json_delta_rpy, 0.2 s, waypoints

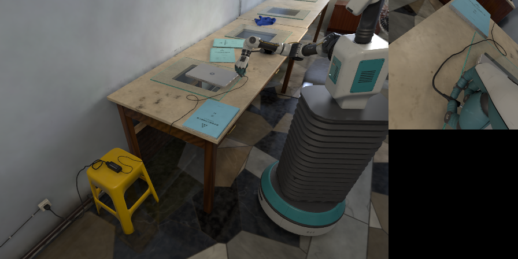R 446 -468 805, -1 1 -100, 47 88 0, 0, tips 18 36 107, 19 54 108, 6 46 62, -10 44 56, -22 42 51. Base. Camera 672 1032 1579, 6 -76 -65, -100 -7 -2

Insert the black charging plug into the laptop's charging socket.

{"arm": {"position": {"x": 0.7, "y": -7.9, "z": -1.4}, "rotation": {"roll": -0.2, "pitch": 0.1, "yaw": 0.0}, "thumb": {"thumb_x": 0.7, "thumb_y": 7.2, "thumb_z": -3.2}, "index": {"index_x": 1.5, "index_y": -8.0, "index_z": -5.9}, "middle": {"middle_x": 0.0, "middle_y": -0.4, "middle_z": 0.4}, "ring": {"ring_x": -0.1, "ring_y": -0.2, "ring_z": 0.1}, "little": {"little_x": 0.3, "little_y": 0.0, "little_z": 0.1}}, "base": {"forward": 0.0, "left": -0.1, "turn_left": 0.0}}
